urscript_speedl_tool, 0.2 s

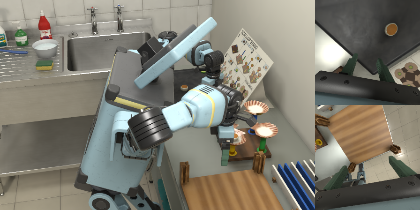R 204 902 1083, 0 100 0, -2 0 -100, 110. L 244 1087 1698, 0 100 -1, 70 0 71, 51. Base. Camera 2092, -1 55 83, 100 1 0

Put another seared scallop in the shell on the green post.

speedl(in_tool([0.000, 0.000, 0.000, 0.00, 0.00, 0.00]), a=5) # right
rq_move(0) # right
speedl(in_tool([0.190, 0.134, 0.058, 0.02, -0.01, 0.00]), a=5) # left
rq_move(137) # left
set_base([0.000, 0.000, 0.00])
